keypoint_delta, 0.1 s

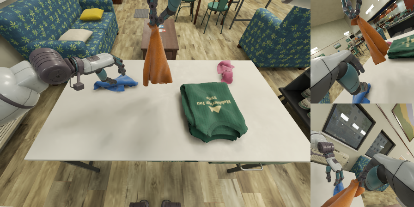R 1 182 477, -39 91 18, -81 -43 40, 0, tips 19 50 153, 31 62 155, 6 61 153. L -179 407 441, 25 93 29, -59 38 -71, 36, tips 21 -30 153, 30 -86 155, 6 -86 154. Base. Head 0 55. Camera 1422, 0 82 57, 100 0 0

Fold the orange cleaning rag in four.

R502500504498500495497500493t504518494i498487495m500498499 L500500500497502496502499503t500500500i500500500m500500500 B500500500 E500499
